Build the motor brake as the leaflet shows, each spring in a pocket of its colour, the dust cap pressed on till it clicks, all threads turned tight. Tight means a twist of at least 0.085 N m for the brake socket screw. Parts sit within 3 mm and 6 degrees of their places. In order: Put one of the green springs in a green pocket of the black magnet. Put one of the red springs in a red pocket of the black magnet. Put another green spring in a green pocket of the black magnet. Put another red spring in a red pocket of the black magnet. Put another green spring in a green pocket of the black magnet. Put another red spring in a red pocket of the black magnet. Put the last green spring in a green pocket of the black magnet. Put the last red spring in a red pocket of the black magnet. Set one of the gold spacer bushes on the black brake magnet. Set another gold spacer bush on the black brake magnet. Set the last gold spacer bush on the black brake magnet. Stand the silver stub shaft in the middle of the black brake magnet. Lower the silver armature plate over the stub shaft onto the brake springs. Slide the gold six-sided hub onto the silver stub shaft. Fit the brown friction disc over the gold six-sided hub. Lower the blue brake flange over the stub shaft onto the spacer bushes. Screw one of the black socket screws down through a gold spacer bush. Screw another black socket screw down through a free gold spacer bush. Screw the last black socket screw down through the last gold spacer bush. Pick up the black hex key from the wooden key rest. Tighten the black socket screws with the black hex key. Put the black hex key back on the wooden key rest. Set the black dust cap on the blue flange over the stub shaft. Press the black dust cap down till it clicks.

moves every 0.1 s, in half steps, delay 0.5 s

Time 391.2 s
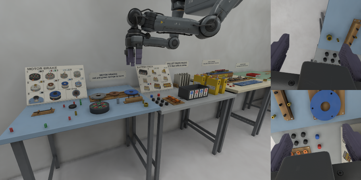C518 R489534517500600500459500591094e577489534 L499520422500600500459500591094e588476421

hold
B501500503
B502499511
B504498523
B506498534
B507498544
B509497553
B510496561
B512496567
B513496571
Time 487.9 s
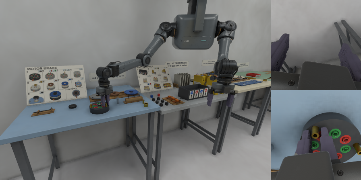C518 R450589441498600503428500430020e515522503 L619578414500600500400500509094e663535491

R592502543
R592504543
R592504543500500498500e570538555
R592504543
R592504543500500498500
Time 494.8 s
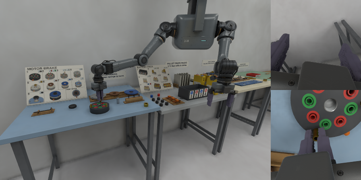C518 R436589459500600500428500430011e510522510 L619578414500600500400500509094e663534491

R500500500
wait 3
R500500500500500500510
R500500500500500500509
hold
hold
R500496500
R500480500
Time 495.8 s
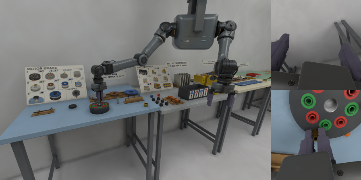C518 R436590459500600500428500430011e510521510 L619578414500600500400500509094e663535491

R506464501500500500526
R531460510
R558466521
R579484532
R584500536
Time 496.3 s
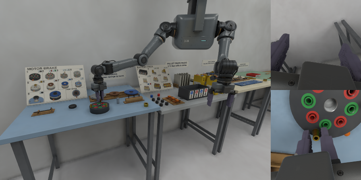C518 R436588459500600500428500430020e510522510 L619578414500600500400500509094e663535491

R585504534
R581504532
R563504526
R542504517
R519500508
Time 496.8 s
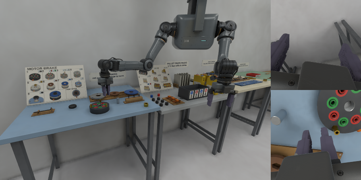C518 R452581465500600500428499430020e526535516 L619578413500600500400500509094e663534491

hold
hold
hold
R500520498
R500538498
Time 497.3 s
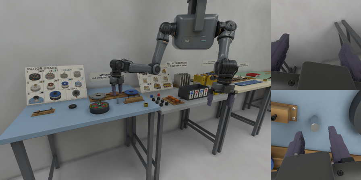C518 R467582471500600500428500430046e539542522 L619578414500600500400500509094e663534491

R500540500
R500532500
R500528500
R500524500
R500514500
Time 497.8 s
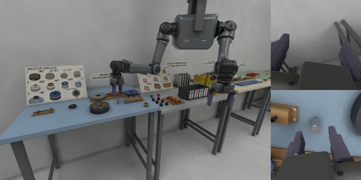C518 R467586471500600500428500430046e539542523 L619578413500600500400500509094e663535491

hold
hold
R500500500500500500464
hold
hold
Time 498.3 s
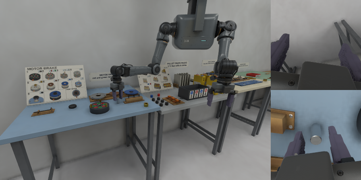C518 R466593471500600500428500430046e539543524 L619578414500600500400500509094e663535491

hold
hold
hold
hold
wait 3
R500476500
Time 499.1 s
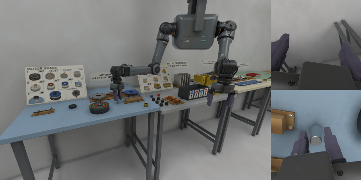C518 R466593471500600500428500430019e539543524 L619578414500600500400500509094e663535491

R500448500
R498422498
R495410495
R469430472
R442462447
R425484433
R424496430
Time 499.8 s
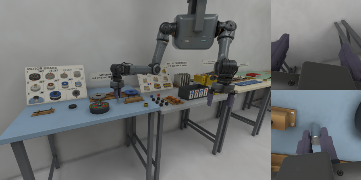C518 R467586471500600500428500430019e539542522 L619578414500600500400500509094e663535491

R425504433
R429510435
R444520449
R464530467
R484538484
